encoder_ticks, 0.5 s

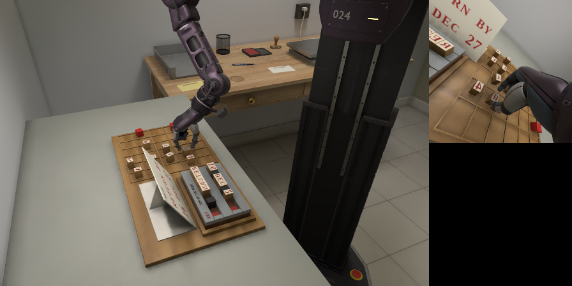R joints 38 74 -113 116 -11 -66 141, 255 -363 49, 1 0 -100, 75 -67 0, 15, tips 12 20 105, 13 59 106, 6 36 62, -8 34 55, -18 32 50. Torso joints 822. Base. Camera 874 130 591, -70 -44 -56, -54 84 0
2478,2894,767,3364,1922,1298,3655,15,12,20,105,13,59,106,6,36,62,-8,34,55,-18,32,50,822,0,0,2048

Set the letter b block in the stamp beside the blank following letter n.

2464,2870,768,3333,1917,1302,3670,5,12,25,104,13,51,105,6,36,62,-8,34,55,-18,33,49,822,0,0,2048
